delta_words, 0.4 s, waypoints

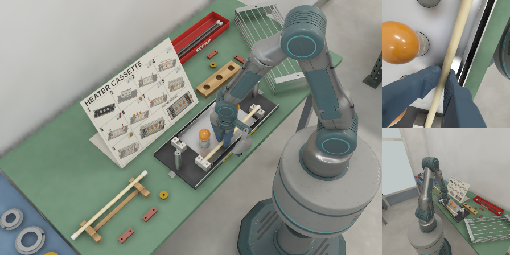R 108 1310 863, 4 100 4, 73 0 -68, 12. Base. Camera 1347, -1 82 58, 100 2 0

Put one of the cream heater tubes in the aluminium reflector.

R left 3 down 10 near 3 tipnear 2 tipleft 2 close 4 B500500500
